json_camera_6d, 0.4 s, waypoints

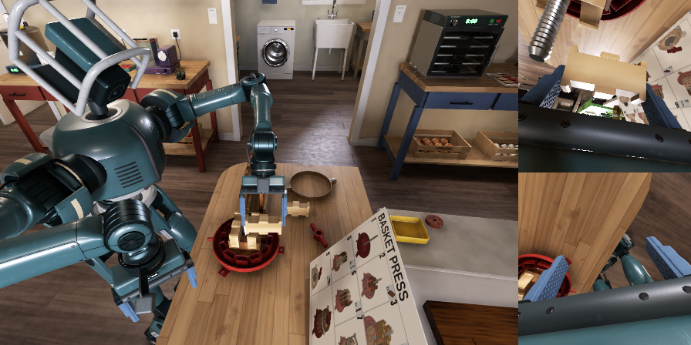R -185 243 513, 4 79 61, -83 36 -42, 106. L 12 129 696, 0 100 -3, 100 0 -3, 95. Base. Camera 1504, -2 -79 -61
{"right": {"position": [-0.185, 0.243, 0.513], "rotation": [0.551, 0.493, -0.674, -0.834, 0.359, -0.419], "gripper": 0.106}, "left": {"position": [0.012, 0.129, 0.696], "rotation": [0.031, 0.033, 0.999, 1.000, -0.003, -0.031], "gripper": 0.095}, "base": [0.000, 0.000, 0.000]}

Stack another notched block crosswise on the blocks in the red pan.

{"right": {"position": [-0.185, 0.243, 0.514], "rotation": [0.551, 0.492, -0.674, -0.834, 0.359, -0.419], "gripper": 0.106}, "left": {"position": [-0.044, 0.134, 0.727], "rotation": [0.097, 0.035, 0.995, 0.994, 0.045, -0.099], "gripper": 0.082}, "base": [0.000, 0.000, 0.000]}
